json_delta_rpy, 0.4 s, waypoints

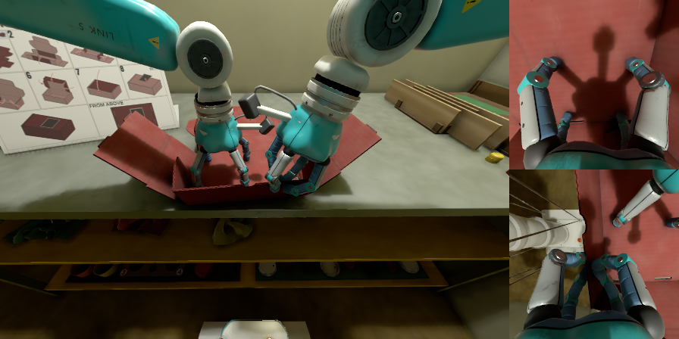R 349 -45 60, -8 30 -95, 70 -66 -27, 10, tips 0 -17 120, 5 0 114, 0 7 114, -12 0 118. L 429 65 14, 0 0 -100, -70 -71 0, 112, tips 0 62 123, 63 0 123, 0 -63 122, -64 0 123. Base. Head 0 43. Camera 158 0 269, 73 0 -68, 0 -100 0

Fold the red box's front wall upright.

{"right": {"position": {"x": 5.1, "y": -4.5, "z": -6.9}, "rotation": {"roll": -0.5, "pitch": 5.5, "yaw": -0.6}, "grip": 0.00, "thumb": {"thumb_x": 0.0, "thumb_y": 14.8, "thumb_z": -7.9}, "index": {"index_x": -12.0, "index_y": 0.0, "index_z": -6.0}, "middle": {"middle_x": 0.0, "middle_y": -14.1, "middle_z": -6.0}, "ring": {"ring_x": 20.0, "ring_y": 0.0, "ring_z": -13.0}}, "left": {"position": {"x": -2.3, "y": 1.2, "z": -7.9}, "rotation": {"roll": 0.3, "pitch": -0.1, "yaw": -0.2}, "thumb": {"thumb_x": 0.0, "thumb_y": 0.3, "thumb_z": 0.0}, "index": {"index_x": -4.9, "index_y": 0.0, "index_z": 0.9}, "middle": {"middle_x": 0.0, "middle_y": 0.2, "middle_z": 1.0}, "ring": {"ring_x": 3.0, "ring_y": 0.0, "ring_z": 1.0}}, "base": {"forward": 0.1, "left": 0.0, "turn_left": 0.0}}
